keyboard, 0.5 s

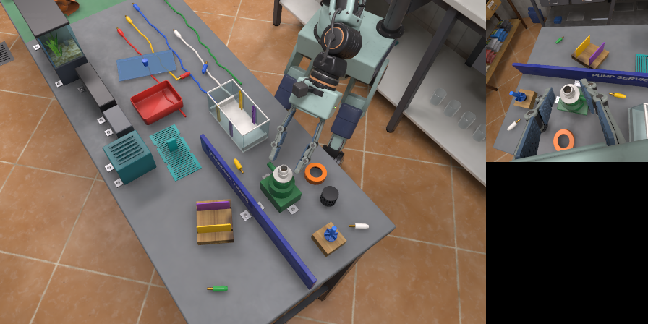R 98 799 475, -37 73 -57, -84 0 54, 53. Base. Camera 963, -1 86 50, 100 1 0

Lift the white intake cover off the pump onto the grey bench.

> a6 f25 s10 x11
